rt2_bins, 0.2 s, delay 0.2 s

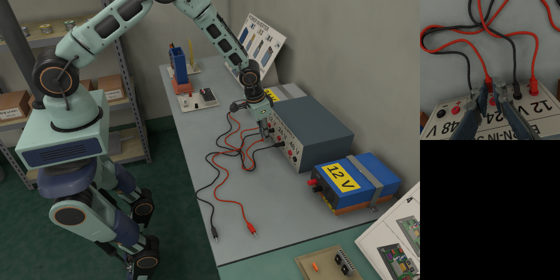R 640 -15 66, 25 0 -97, 0 100 0, 12. Base. Camera 267 -780 731, 16 76 -63, 96 -25 -7

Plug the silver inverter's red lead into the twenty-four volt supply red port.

0 133 128 128 128 126 128 255 128 128 128
